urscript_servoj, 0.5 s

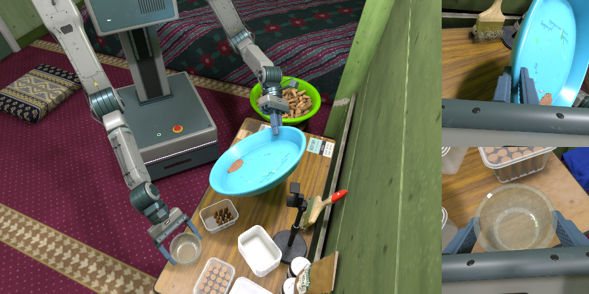R joints 31 -8 45 23 -31 141, 782 -83 36, 69 32 -64, 42 -91 0, 97. L joints -5 26 108 -140 39 27, 589 326 205, 85 -26 -46, 7 -80 59, 10. Torso joints 419. Camera 1168 -71 927, -62 20 -76, 36 93 -5
servoj([0.5339, -0.1311, 0.7846, 0.4062, -0.5408, 2.4603]) # right
rq_move(30) # right
servoj([-0.0931, 0.4578, 1.8864, -2.4497, 0.6781, 0.4708]) # left
rq_move(231) # left
set_torso([0.419])

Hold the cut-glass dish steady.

servoj([0.4361, -0.1468, 1.1004, 0.2988, -0.7427, 2.5703]) # right
rq_move(42) # right
servoj([0.0929, 0.2882, 1.7869, -2.3843, 0.7161, 0.1639]) # left
rq_move(255) # left
